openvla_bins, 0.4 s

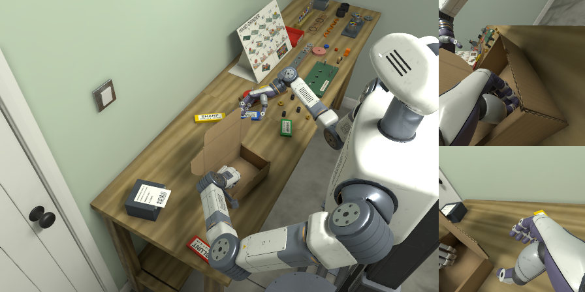R 132 -130 1475, -30 95 -1, -91 -29 29, 65, tips 15 7 124, 21 87 125, 4 87 125, -13 87 121, -28 89 109. L 40 157 1391, -6 43 90, -70 63 -34, 0, tips 12 -45 122, 21 -52 123, 4 -55 125, -12 -56 121, -28 -58 109. Base. Camera 1136, 2 -68 -73

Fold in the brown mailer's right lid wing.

98 153 117 120 132 139 202 128 126 128 128 131 128 128 130 128 128 131 128 128 132 126 128 128 128 128 128 128 0 128 126 128 128 129 129 128 129 128 128 128 128 128 128 128 128 128 128
